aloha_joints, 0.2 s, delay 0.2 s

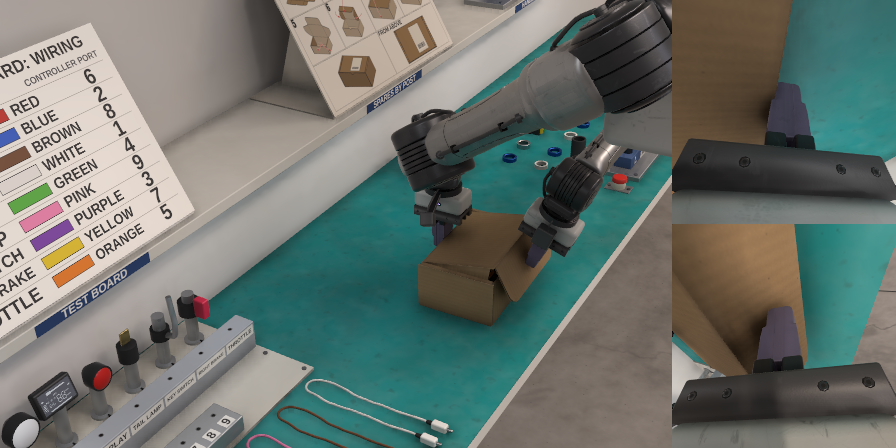R joints 24 38 -89 115 4 -77 -4, 275 -130 887, 35 1 -94, -94 -4 -35, 0. L joints 54 -8 -102 53 63 -65 -17, 456 -113 885, 1 0 -100, 100 3 1, 0. Torso joints 571. Base. Camera -262 1238 1816, 50 -70 -51, -83 -56 -5
[0.943, -0.143, -1.782, 0.917, 1.096, -1.132, -0.303, 0.00, 0.411, 0.667, -1.545, 2.010, 0.073, -1.336, -0.073, 0.00, 0.571, 0.000, 0.000, 0.000]

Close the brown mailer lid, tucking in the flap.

[0.942, -0.144, -1.781, 0.920, 1.100, -1.135, -0.304, 0.00, 0.456, 0.684, -1.509, 2.095, 0.166, -1.413, -0.109, 0.00, 0.571, 0.000, 0.000, 0.000]
